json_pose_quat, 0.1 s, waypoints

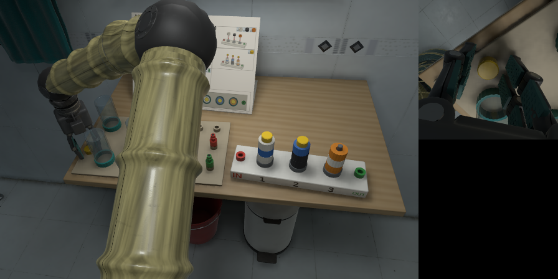R 630 299 30, 0 0 -100, 79 -61 0, 44. Base. Camera 159 -322 722, 63 29 -72, 36 -93 -6
{"arm": {"position": [0.630, 0.299, 0.030], "rotation": [0.001, 0.896, 0.443, 0.000], "gripper": 0.044}, "base": [0.000, 0.000, 0.000]}

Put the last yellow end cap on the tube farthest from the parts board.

{"arm": {"rotation": [0.004, 0.896, 0.443, -0.002], "gripper": 0.022}}
